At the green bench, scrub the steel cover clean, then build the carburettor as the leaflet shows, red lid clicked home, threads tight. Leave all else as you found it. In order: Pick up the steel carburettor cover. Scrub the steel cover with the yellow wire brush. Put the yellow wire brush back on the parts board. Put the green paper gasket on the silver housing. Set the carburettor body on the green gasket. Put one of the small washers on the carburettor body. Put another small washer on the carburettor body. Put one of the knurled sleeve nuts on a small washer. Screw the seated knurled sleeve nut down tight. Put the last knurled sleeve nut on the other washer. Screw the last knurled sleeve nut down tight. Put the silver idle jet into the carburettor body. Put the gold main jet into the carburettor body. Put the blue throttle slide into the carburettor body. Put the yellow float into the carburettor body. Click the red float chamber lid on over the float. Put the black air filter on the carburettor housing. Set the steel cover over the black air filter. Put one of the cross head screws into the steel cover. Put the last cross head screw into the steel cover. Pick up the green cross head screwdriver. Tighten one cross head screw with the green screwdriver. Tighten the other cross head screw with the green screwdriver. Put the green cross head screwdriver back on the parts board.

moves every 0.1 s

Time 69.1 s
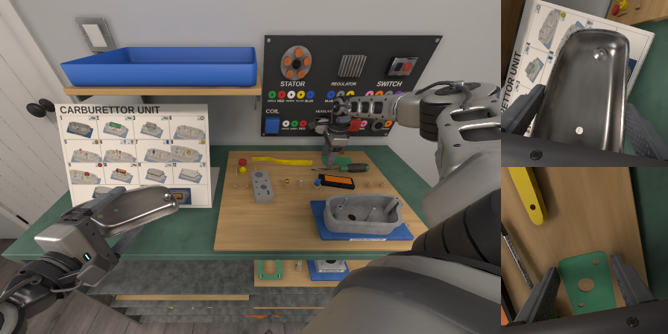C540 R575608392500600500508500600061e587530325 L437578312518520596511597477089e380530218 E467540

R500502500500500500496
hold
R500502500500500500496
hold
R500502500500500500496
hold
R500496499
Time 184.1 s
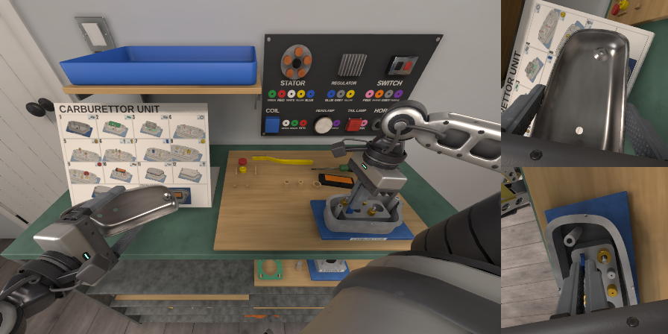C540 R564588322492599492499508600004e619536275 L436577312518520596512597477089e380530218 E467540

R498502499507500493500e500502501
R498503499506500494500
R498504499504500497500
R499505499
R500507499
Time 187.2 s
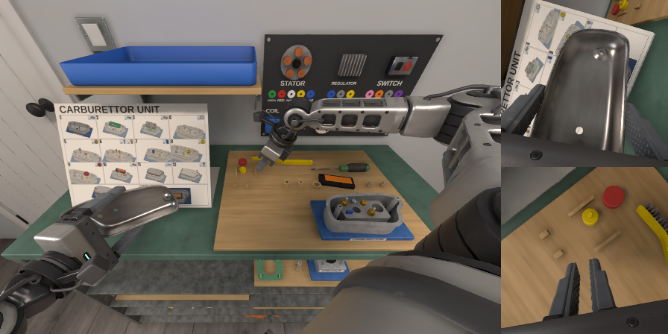C540 R505592365462590523544496589013e591532322 L436578312518520596511597477089e380530218 E467540

R462511532505509508500
R473508523e474493516 Le499500500
R485505514502501502500e482491511
R493502507
hold
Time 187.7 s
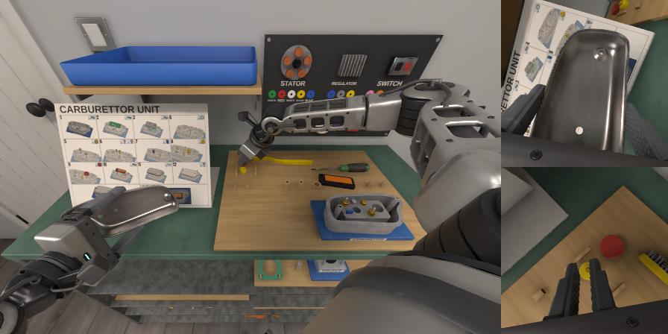C540 R493596375458586530552496585013e579531329 L437578312519520596512597477089e380530218 E467540

R500500501
hold
hold
hold
R498507497493500493505
R497513494488499487500
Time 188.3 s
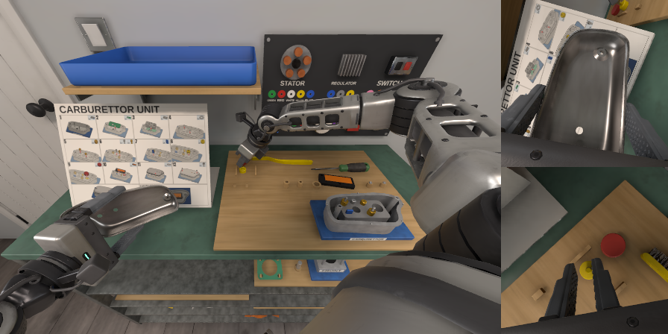C540 R492598375463590525551498586018e577531330 L436577312518520596511597477089e379530218 E467540

R496514494489499489500
R499513496494499494500
R501509498
hold
hold
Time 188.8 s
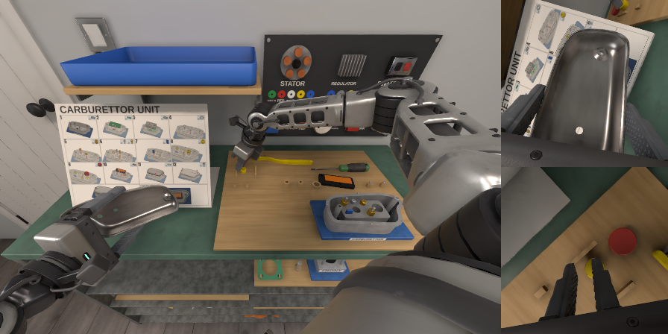C540 R491601374470594518550500586018e570531333 L436577312518520596511597477089e379530218 E467540

R500498500502501502500
R500491501505501505500
R500487501508501508500
R501488500509501510500
R501493499507501508500
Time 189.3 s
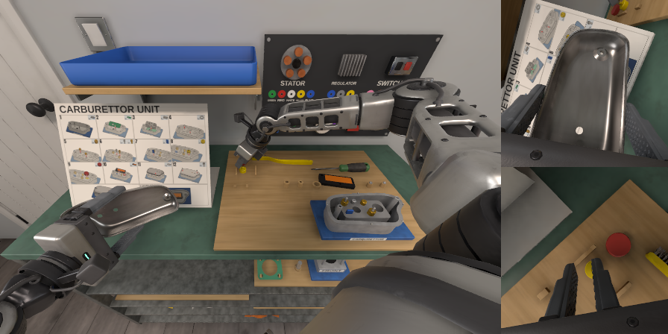C540 R491597374460587528552496585018e577531330 L436577312519520596511597477089e379530218 E467540

hold
hold
hold
R499506498494499494500
R498511497488498488500
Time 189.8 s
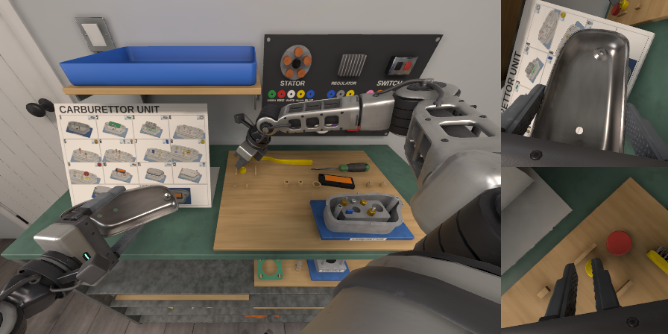C540 R491598373463590525551498586018e577531330 L436577312518520596511597477089e379530218 E467540

R497513497490498489500
R499513498495499494500
R501509499
Re499498501
hold
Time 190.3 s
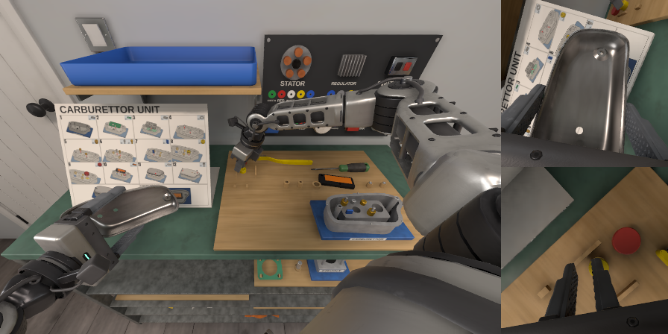C540 R491601373470594518550499587018e570531333 L436577312518520596511597477089e379530218 E467540

hold
R501497500502501503500
R500490501505501506500
R500487501508501509500
R501489499509501509500
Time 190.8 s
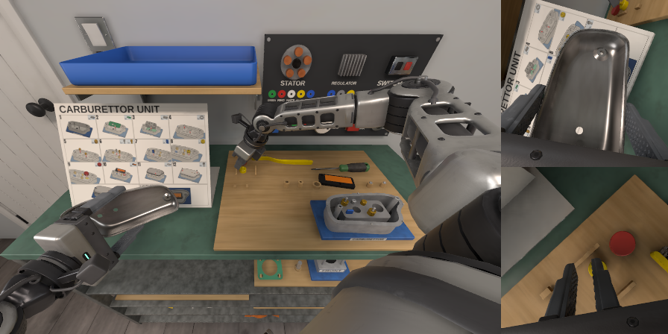C540 R491597373462589526552497586018e575530331 L436577312519520596511597477089e380530218 E467540

R501494498506501507500
R500497499503501504500
hold
hold
hold
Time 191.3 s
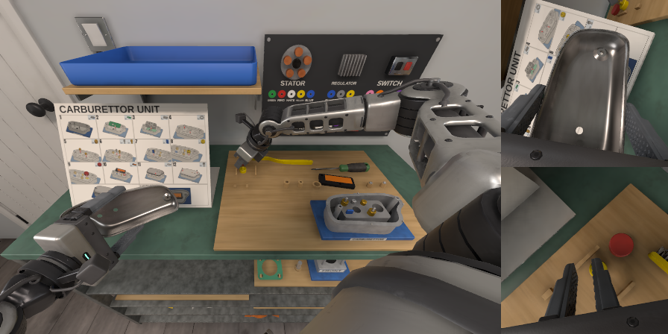C540 R491596372458585530553496585018e579531329 L436577312518520596511597477089e379530218 E467540

R499507500494499493500
R498513500488497487500
R497514500489497489500
R499513499494499494500
R501509499
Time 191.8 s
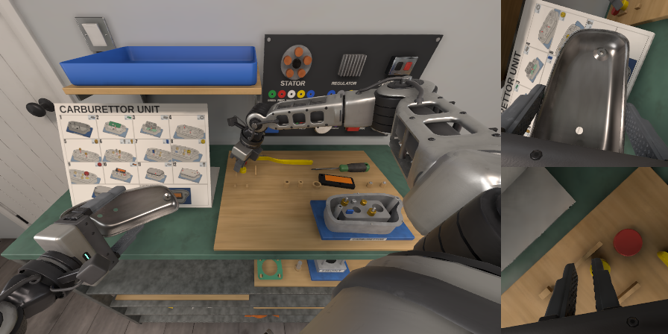C540 R490601373470594518550500587019e570531333 L436577312519520596511597477089e379530218 E467540

hold
hold
R500498500501500502500
R500491500504501505500
R500487501508502509500
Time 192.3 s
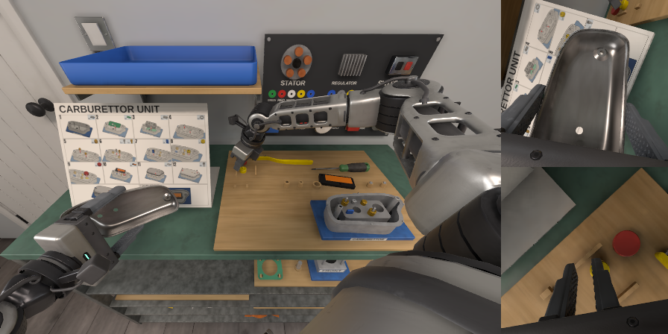C540 R490600372467592520550499586018e572531332 L437578312519521596511597477089e380530217 E467540

R501489499509502510500
R501494498507501508500
R500497499
hold
hold
hold
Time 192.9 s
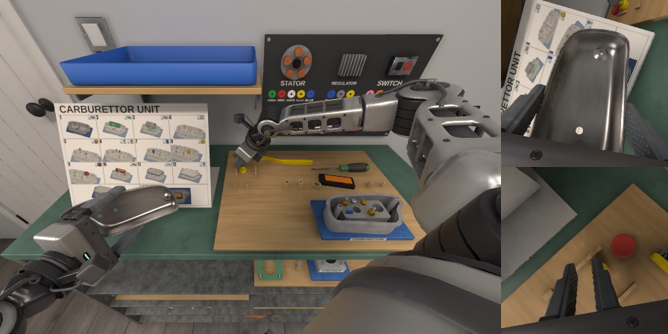C540 R490596372458586530552496585018e578531330 L436577312518520596511597477089e379530218 E467540

R503500504
R506500507501500501500
R507500508e504498499
R507500508e503498499
Re502499500
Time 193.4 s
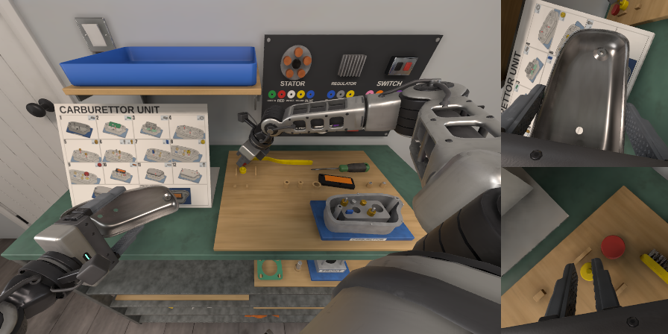C540 R492597375458585530552495585018e579531329 L436578312519520596511597477089e379530218 E467540

hold
R500499500
hold
R500501500499500499500
R500506500493499493500
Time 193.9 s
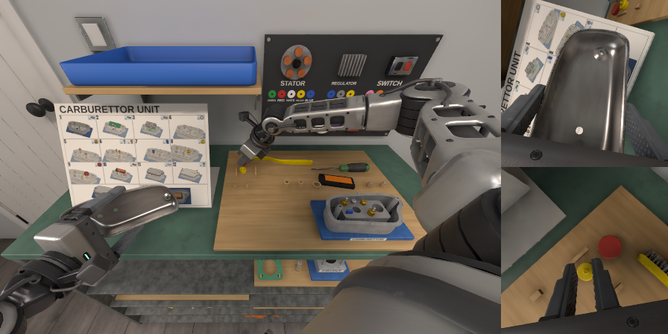C540 R493597376458586530552496585018e579531329 L436577312519520596511597477089e379530218 E467540

R499511500488498488500
R499513500490498489500
R500514499494499494500
R501509499
hold
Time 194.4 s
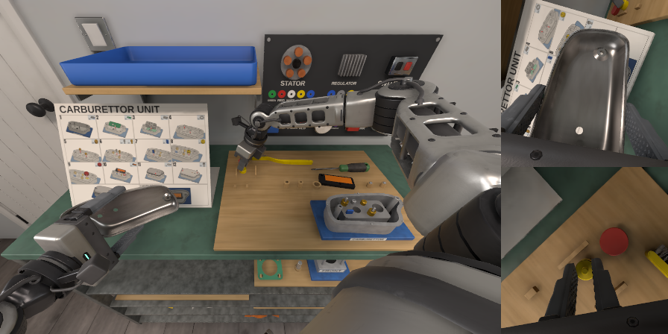C540 R493602376470594517550501587018e570531333 L436577312518520596511597477089e380530218 E467540

hold
R500500500500500500497
hold
R500500500500500500497
hold
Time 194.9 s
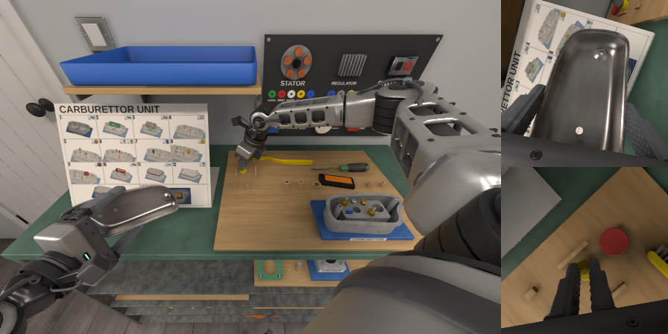C540 R493603376470594517550501587012e570531333 L436577312518520596511597477089e379530218 E467540

R500500500500500500497
hold
R500500500500500500497
hold
R500498500
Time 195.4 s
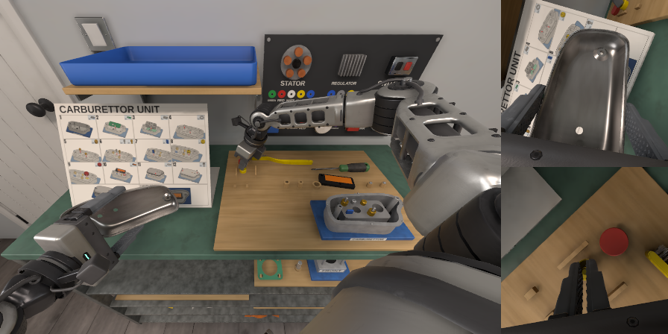C540 R493603376470594517550501587007e570531333 L436577312518520596511597477089e379530218 E467540

R503490498501500502500
R509481495502500506500
R524478487503499510500
R538479479503498511500
R547479474501496507500
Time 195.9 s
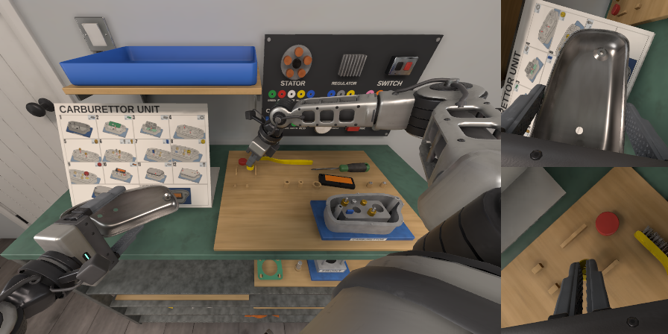C540 R502594370459589520549503587007e586530325 L436577312519520596511597477089e379530218 E467540

R551480471500495501500
R552480471500493497500
R553481470500491496500
R554480470499489496500
R554481470499489495500e527509454
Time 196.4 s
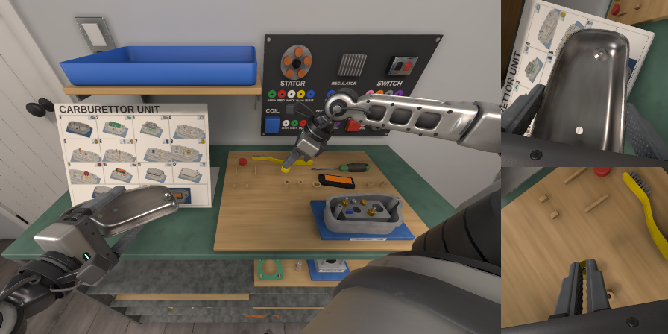C540 R530583355459590515537501593007e609532302 L436577312519520596511597477089e379530218 E467540

R553481470499489495500e523512455
R553483470499489496500e519513454
R555486469499489496500e515513453
R556491468499489496500
R556498468499489496500
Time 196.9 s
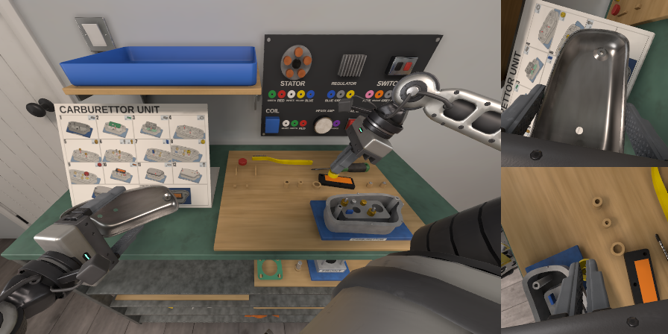C540 R558575339463593508518499598007e619538277 L436578312519520596511597477089e379530218 E467540

R555506468499488496500e504510455
R552513469499489497500e501510456
R546518472499490499500e499507460
R529520481e498504474
R512520492499497499500e498505490
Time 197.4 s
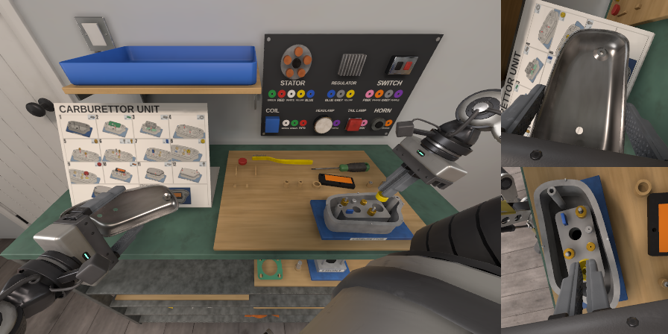C540 R581581325466594501502499600007e619542255 L436577312519520596511597477089e379530218 E467540

R503514499e499503499
R501507501
hold
hold
hold
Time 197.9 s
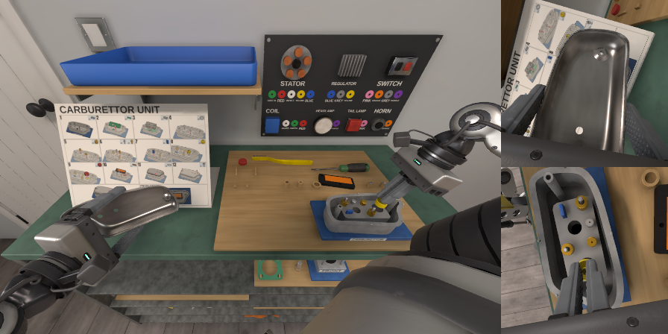C540 R583586324467594500500500600007e619543255 L436578312518520596511597477089e379531218 E467540

R500505500500500501500
R501509500
R501509500
R501507501
R500507500
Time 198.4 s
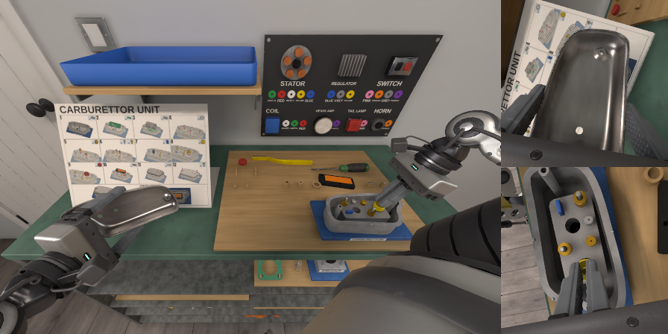C540 R583590325466594500500500600007e619544255 L436578312519520596511597477089e380530218 E467540

R500508500
R500509500
R501509500
R500506500
hold
